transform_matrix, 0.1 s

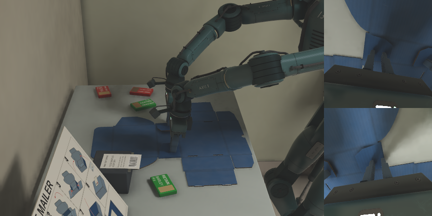R 590 -56 20, 14 4 -99, 2 -100 -4, 19. L 585 122 22, 15 -8 -99, 0 -100 8, 20. Base. Camera 651 1466 850, -2 -89 -45, -100 3 -1
right matrix: 0.990 0.023 0.137 0.590 0.018 -0.999 0.041 -0.056 0.138 -0.038 -0.990 0.020; gripper: 0.019
left matrix: 0.988 0.003 0.152 0.585 0.015 -0.997 -0.077 0.122 0.151 0.078 -0.985 0.022; gripper: 0.020
base: 0.000 0.000 0.000

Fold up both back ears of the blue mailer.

right matrix: 0.989 0.029 0.145 0.590 0.023 -0.999 0.042 -0.057 0.146 -0.038 -0.989 0.025; gripper: 0.020
left matrix: 0.988 0.006 0.155 0.585 0.018 -0.997 -0.074 0.128 0.154 0.076 -0.985 0.024; gripper: 0.021
